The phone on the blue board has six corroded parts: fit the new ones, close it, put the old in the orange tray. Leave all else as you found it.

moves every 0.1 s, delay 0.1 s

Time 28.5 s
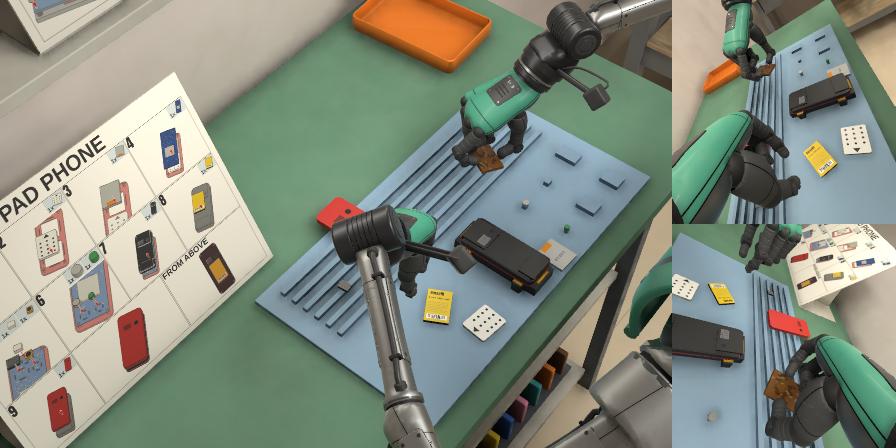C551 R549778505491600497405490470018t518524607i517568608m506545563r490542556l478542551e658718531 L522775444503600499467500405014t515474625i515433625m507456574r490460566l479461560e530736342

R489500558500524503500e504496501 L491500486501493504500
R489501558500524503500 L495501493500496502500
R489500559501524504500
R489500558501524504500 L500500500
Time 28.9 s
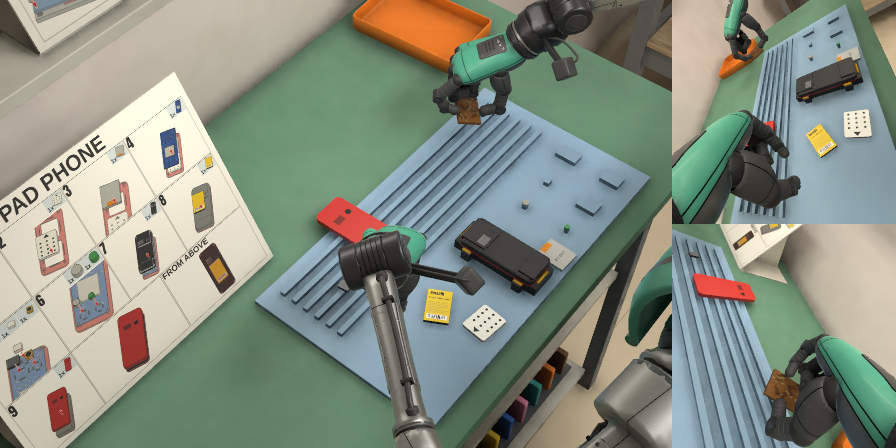C551 R545778528486599499401486502018t518524607i517568608m506545563r490542556l478542551e658718532 L520776440500600500474500403014t515474625i515433625m507456574r490460566l479461560e531732336

R488500558501525504500
R488500557502525503500
R488500557502524503500
R488499557503524503500
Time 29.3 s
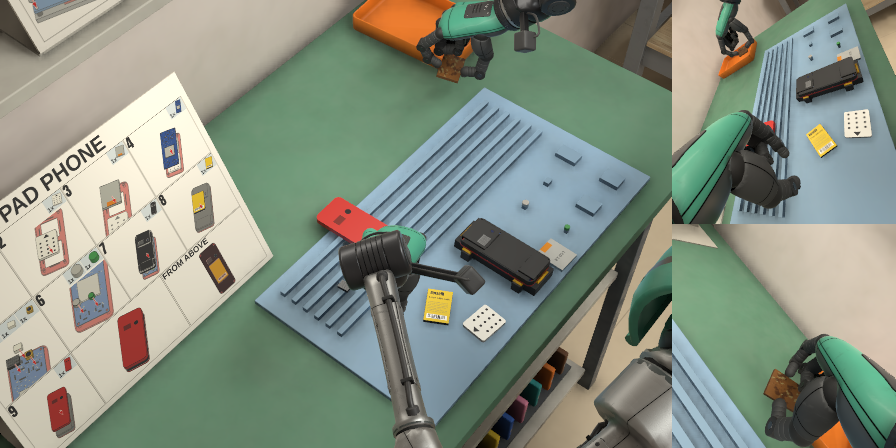C551 R540778552482598505408482534018t518524607i517568608m506545563r490542556l478542551e654720531 L520776440500600500474500403014t515474625i515433625m507456574r490460566l479461560e531732336

R488500557503524504500t498506497r500501500e476504497
R488502554503523504500
R489506551503522503500
R490513542503519502500
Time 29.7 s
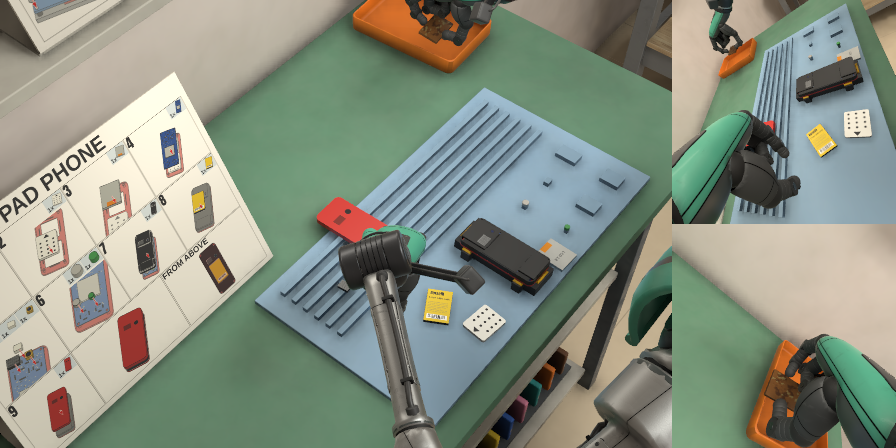C551 R535779574481597512424477561018t516524607i517568608m506545563r490543556l478542551e644722529 L520776440500600500474500403014t515474625i515433625m507456574r490460566l479461560e531732336

R492520533503515501500
R495527519502508501500
R498529508
R499526501501501500500
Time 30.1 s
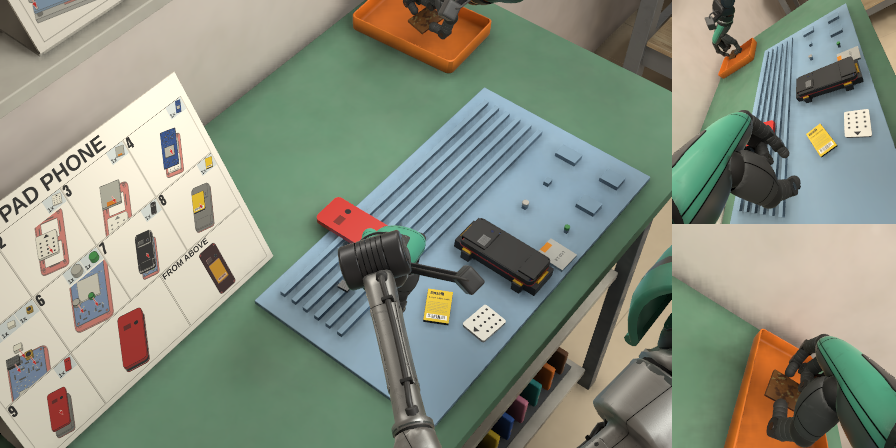C551 R533789583482597516433476570018t516524607i517568608m506545563r490543556l478542551e635727525 L520776440500600500474500403014t515474625i515433625m507456574r490460566l479461560e531732336

R499519499t500504498i501494498
R499511499t500502499i500498499
Rt500499500i500501500
Rt500498500
